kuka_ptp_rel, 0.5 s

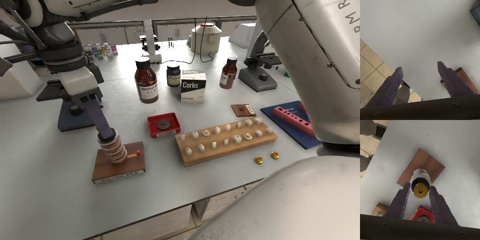R joints 129 4 -121 77 -45 78 137, 472 -7 182, 0 0 -100, 99 16 0, 44. L joints 115 40 -95 80 107 -104 -97, 508 251 226, 0 0 -100, 67 -74 0, 80. Torso joints 377. Base. Head -32 43. Camera 140 -44 451, 62 -39 -68, -53 -85 0

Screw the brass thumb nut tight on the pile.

R: PTP_REL {A1 -6.62, A2 3.11, A3 10.16, A4 -0.03, A5 -10.05, A6 5.84, A7 -54.28}
